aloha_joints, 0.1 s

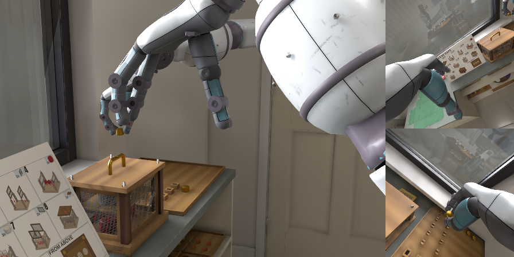R joints 138 34 -109 92 77 -60 57, 860 -79 223, -3 -1 -100, 99 12 -3, 17, tips 22 39 153, 33 78 154, 9 77 154. L joints 11 79 65 120 90 -103 19, 460 547 410, 0 1 -100, -100 2 0, 119, tips 21 14 152, 30 -130 154, 6 -130 154. Torso joints 427. Base. Camera 230 1171 543, 30 -93 -23, -95 -31 0
[0.196, 1.375, 1.140, 2.103, 1.575, -1.792, 0.340, 1.00, 0.021, 0.014, 0.152, 0.030, -0.130, 0.154, 0.006, -0.130, 0.154, 2.411, 0.588, -1.904, 1.602, 1.351, -1.050, 0.991, 0.15, 0.022, 0.039, 0.153, 0.033, 0.078, 0.154, 0.009, 0.077, 0.154, 0.427, 0.000, 0.000, 0.000]

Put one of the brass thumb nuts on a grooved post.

[0.196, 1.373, 1.140, 2.103, 1.575, -1.792, 0.339, 1.00, 0.021, 0.014, 0.152, 0.030, -0.130, 0.154, 0.006, -0.130, 0.154, 2.402, 0.485, -1.889, 1.577, 1.341, -1.071, 1.061, 0.02, 0.022, 0.048, 0.151, 0.033, 0.074, 0.153, 0.008, 0.072, 0.153, 0.427, 0.000, 0.000, 0.000]
